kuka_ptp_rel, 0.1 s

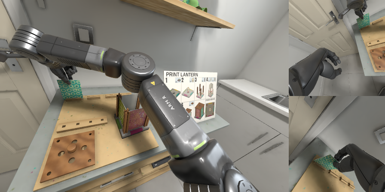R joints 126 11 -106 57 70 -84 63, 723 -143 128, 1 -23 -97, 92 -37 10, 0, tips 15 41 124, 23 53 125, 6 53 125, -10 40 62, -21 39 56. L joints 150 45 -90 118 98 -92 73, 438 144 232, 0 0 -100, -100 0 0, 15, tips 15 -32 124, 24 -61 125, 6 -62 125, -10 -40 66, -21 -39 59. Torso joints 131. Base. Head -46 24. Camera 187 -66 400, 51 -66 -55, -70 -69 18

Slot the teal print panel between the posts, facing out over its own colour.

R: PTP_REL {A1 0.32, A2 -0.24, A3 0.33, A4 -0.66, A5 0.14, A6 -0.33, A7 -0.65}
R: SET_ring({ring_x 0.1, ring_y -0.1, ring_z -1.7})
